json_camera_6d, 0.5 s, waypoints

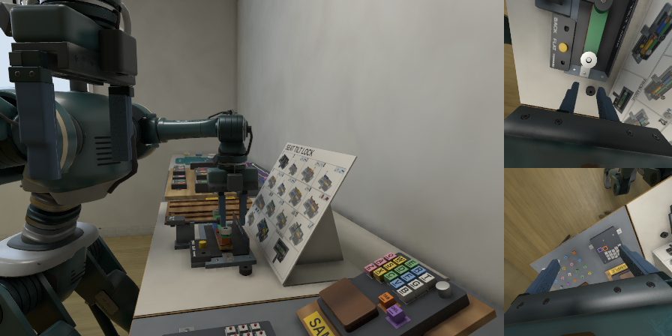R -157 -12 306, -1 99 15, 9 -14 99, 110. L -45 121 723, 0 99 13, 97 -3 23, 34. Base. Camera 332, 1 -99 -15
{"right": {"position": [-0.157, -0.012, 0.306], "rotation": [-0.996, -0.022, 0.090, 0.092, -0.145, 0.985], "gripper": 0.110}, "left": {"position": [-0.045, 0.121, 0.723], "rotation": [-0.230, -0.131, 0.964, 0.973, -0.028, 0.229], "gripper": 0.034}, "base": [0.000, 0.000, 0.000]}

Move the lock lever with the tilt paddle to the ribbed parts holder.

{"right": {"position": [-0.157, -0.011, 0.306], "rotation": [-0.996, -0.022, 0.090, 0.092, -0.144, 0.985], "gripper": 0.110}, "left": {"position": [-0.086, 0.105, 0.780], "rotation": [0.568, -0.108, 0.816, 0.823, 0.078, -0.562], "gripper": 0.034}, "base": [0.000, 0.000, 0.000]}
